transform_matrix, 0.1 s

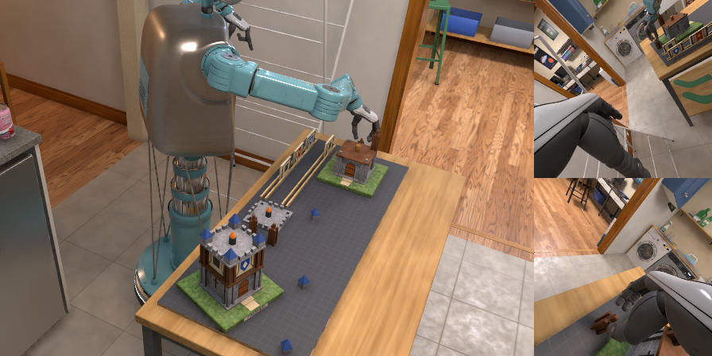R 598 -171 96, 0 1 -100, 92 -39 -1, 31, tips 15 24 124, 24 70 126, 7 70 125. L 288 392 234, 0 0 -100, -92 39 0, 64, tips 15 8 124, 15 -100 126, 6 -43 74. Base. Camera -339 -1626 1059, 30 76 -57, 94 -32 7
right matrix: 0.389 0.921 -0.004 0.598 0.921 -0.389 0.006 -0.171 0.003 -0.006 -1.000 0.096; gripper: 0.031; thumb: 0.015 0.024 0.124; index: 0.024 0.070 0.126; middle: 0.007 0.070 0.125
left matrix: -0.390 -0.921 -0.002 0.288 -0.921 0.390 0.000 0.392 0.001 0.002 -1.000 0.234; gripper: 0.064; thumb: 0.015 0.008 0.124; index: 0.015 -0.100 0.126; middle: 0.006 -0.043 0.074
base: 0.000 0.000 0.000

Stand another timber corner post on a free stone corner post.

right matrix: 0.389 0.921 -0.003 0.597 0.921 -0.389 0.004 -0.171 0.003 -0.005 -1.000 0.072; gripper: 0.032; index: 0.023 0.070 0.126; middle: 0.006 0.069 0.125
left thumb: 0.015 0.007 0.124; index: 0.015 -0.101 0.126
